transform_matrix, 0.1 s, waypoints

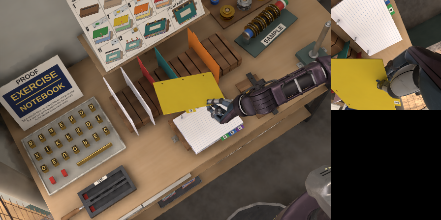R 495 -82 248, 92 30 -24, -34 32 -88, 0, tips 13 35 103, 21 42 105, 6 43 104, -8 35 47, -18 35 43. Base. Camera 140 264 1413, 34 -18 -92, -64 -76 -9
matrix: 0.186 -0.336 0.923 0.495 -0.897 0.324 0.299 -0.082 -0.400 -0.884 -0.241 0.248; gripper: 0.000; thumb: 0.013 0.035 0.103; index: 0.021 0.042 0.105; middle: 0.006 0.043 0.104; ring: -0.008 0.035 0.047; little: -0.018 0.035 0.043
base: 0.000 0.000 0.000

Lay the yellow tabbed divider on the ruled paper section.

matrix: 0.372 -0.273 0.887 0.464 -0.898 0.138 0.419 -0.106 -0.237 -0.952 -0.194 0.206; thumb: 0.018 0.067 0.083; index: 0.014 0.023 0.094; middle: 0.003 0.028 0.095; ring: -0.008 0.034 0.049; little: -0.018 0.035 0.044
